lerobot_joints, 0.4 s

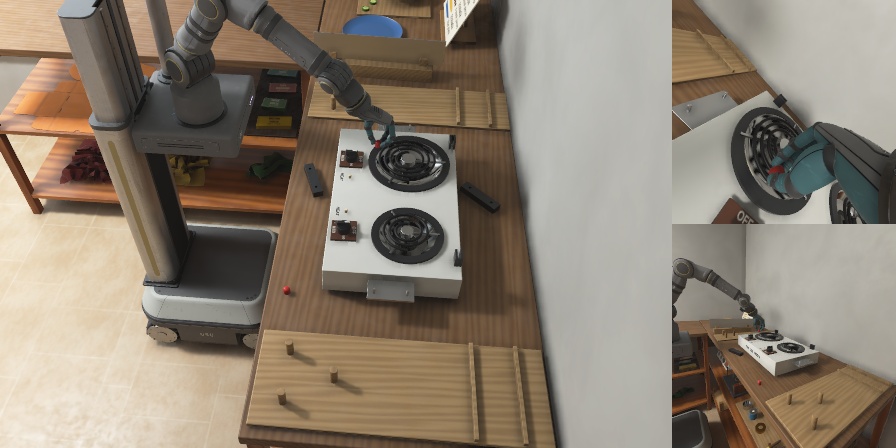R joints 35 26 14 96 18 25 -38, 557 -154 135, 0 0 -100, 100 0 0, 8, tips 12 26 104, 17 45 105, 3 48 105. Torso joints 551. Base. Camera 562 -1340 1140, -6 67 -74, 100 9 0
{"j1.pos": 34.5, "j2.pos": 25.6, "j3.pos": 14.1, "j4.pos": 96.1, "j5.pos": 18.2, "j6.pos": 25.4, "j7.pos": -37.7, "grip.pos": 10, "thumb_x.pos": 11.7, "thumb_y.pos": 26.3, "thumb_z.pos": 104.2, "index_x.pos": 17.4, "index_y.pos": 45.5, "index_z.pos": 105.1, "middle_x.pos": 3.0, "middle_y.pos": 48.3, "middle_z.pos": 105.2, "t1.pos": 550.7, "forward.pos": 0.0, "left.pos": 0.0, "turn_left.pos": 0.0}

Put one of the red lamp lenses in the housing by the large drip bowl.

{"j1.pos": 54.0, "j2.pos": 24.3, "j3.pos": 21.0, "j4.pos": 102.5, "j5.pos": 28.5, "j6.pos": 27.0, "j7.pos": -59.3, "grip.pos": 0, "thumb_x.pos": 12.7, "thumb_y.pos": 33.3, "thumb_z.pos": 102.2, "index_x.pos": 17.4, "index_y.pos": 39.9, "index_z.pos": 103.1, "middle_x.pos": 3.4, "middle_y.pos": 44.5, "middle_z.pos": 103.5, "t1.pos": 550.7, "forward.pos": 0.0, "left.pos": -0.1, "turn_left.pos": 0.0}
